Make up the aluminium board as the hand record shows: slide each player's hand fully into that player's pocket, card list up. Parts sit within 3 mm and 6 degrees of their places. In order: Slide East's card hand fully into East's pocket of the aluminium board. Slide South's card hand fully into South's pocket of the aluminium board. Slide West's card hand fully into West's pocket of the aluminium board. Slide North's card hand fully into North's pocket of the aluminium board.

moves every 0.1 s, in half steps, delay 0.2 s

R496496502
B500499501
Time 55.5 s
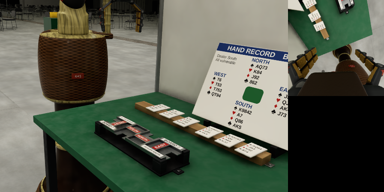C516 R475527556500600500405500469132e426392622

B500496504
B501491509
B501486514
B501482518
B502478523
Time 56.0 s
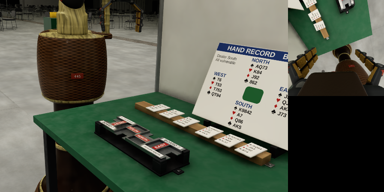C516 R475527556500600500406500466132e424392621

B503473527
B503469531
R498498500 B503465536
B504460540
B505456544
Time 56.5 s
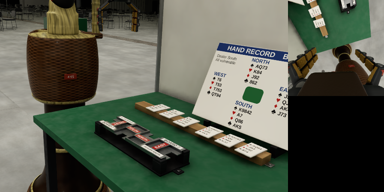C516 R472527558500600500409500458132e417392618

B505453548
B505450551
B506446554
B507443558
B507440561
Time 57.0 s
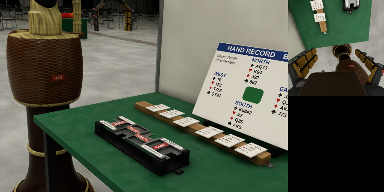C516 R466527560500600500418500443132e402392611

B507437564
B508434567
B509432569
B509430571
B509428573
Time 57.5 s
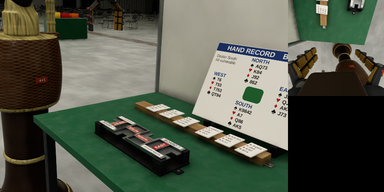C516 R458527562500600500433500426132e385392596

B510426574
B510425576
B510424577
B510423578
B511423578
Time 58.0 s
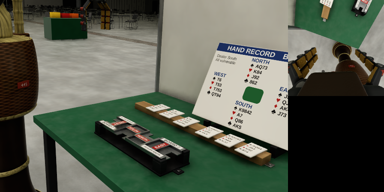C516 R447527560500600500458500409132e366392569

B511423579
B511422579
B510422578
B510423578
B510424577
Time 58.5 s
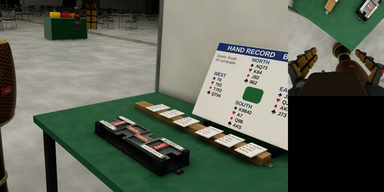C516 R438527556500600500486500401132e357392542

B510425576
B510427575
B510428573
B509430571
B509432569
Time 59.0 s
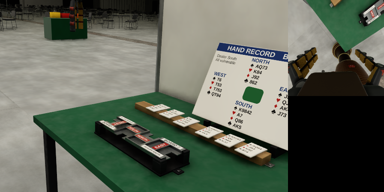C516 R430527550500600500513500401132e357393514

B508434567
B508436564
B507440561
B507443558
B506446555
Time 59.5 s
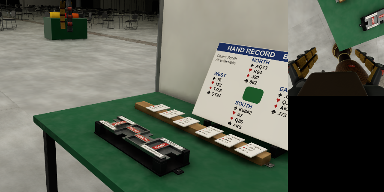C516 R425527542500600500537500407132e362392490

B506449552
B505452548
B505456544
B504460540
B503464536
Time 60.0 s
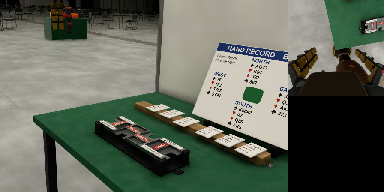C516 R422527536500600500553500415132e370392473

B503468532
B503473528
B502477523
B501482519
B501486514
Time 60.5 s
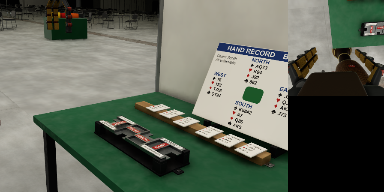C516 R421527532500600500562500422132e376392464

B501491510
B501495505
hold
hold
hold
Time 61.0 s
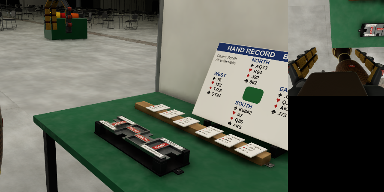C516 R421527531500600500565500424132e378392461

hold
R504498494500500500460
R518506493500500500460
R536518492500500500460
R560532489
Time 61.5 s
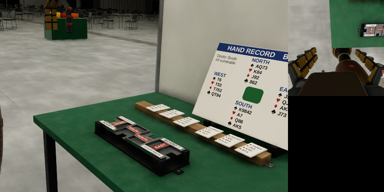C516 R422528531500600500565500424132e379393462

R581544486502500498460
R595552486502498498460
R603556483502498498460
R605558483502498496465
R607558481
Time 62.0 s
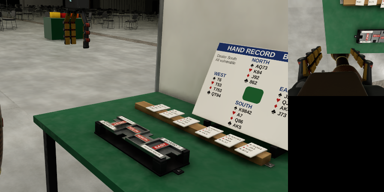C516 R444540529499600500565501424096e393400470

R605558481
R607556483
R607556483502498496500
R607558483
R607558483
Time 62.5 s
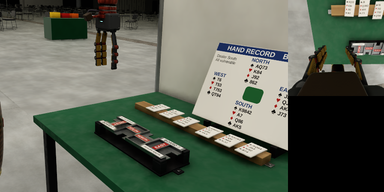C516 R472556525500600501566500425071e414413476

R607558485502500496500
R607558483
R607558483502498496500
R607558483
R603560485504498496500
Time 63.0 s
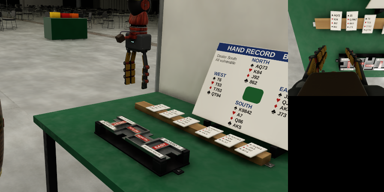C516 R500573521501600502567501425071e434432478

R591564486
R576564489
R548558494
R524544497
R504520500
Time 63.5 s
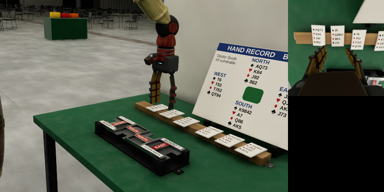C516 R523590517501600503567501426071e449453478

R498502502500500496500
hold
hold
R498498500
hold
